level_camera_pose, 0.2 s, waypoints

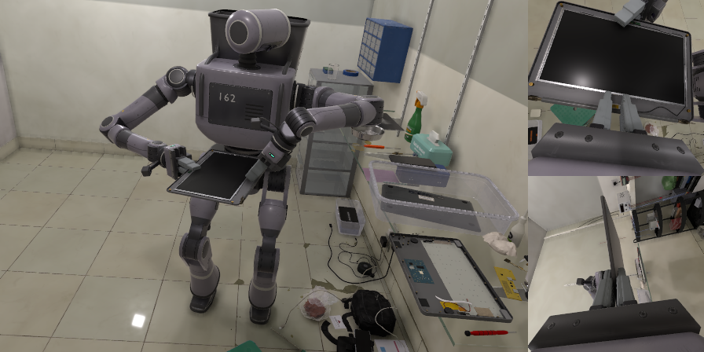R -153 533 1055, 69 -10 -72, 11 99 -4, 10. L 17 511 1020, -52 84 16, 27 -1 96, 19. Camera 645, 4 45 89, 100 -9 0
R462633514569490428511599496010 L504628505448584516527499596019

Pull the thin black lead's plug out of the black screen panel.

R461633514569489428512599496000 L506628505449585515527499596000
